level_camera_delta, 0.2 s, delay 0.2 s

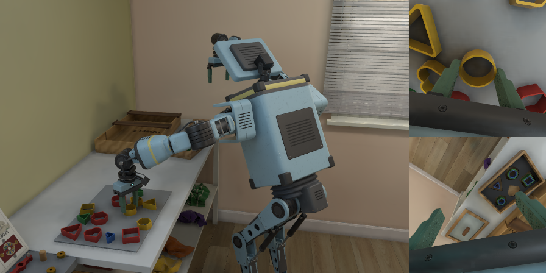R 79 430 2063, 0 100 0, -80 0 -60, 110. L -298 802 1359, 0 100 0, -61 0 -79, 53. Base. Camera 841, 0 35 94, 100 -1 0

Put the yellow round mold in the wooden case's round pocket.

R500500500 L506453519500500500494 B500500500
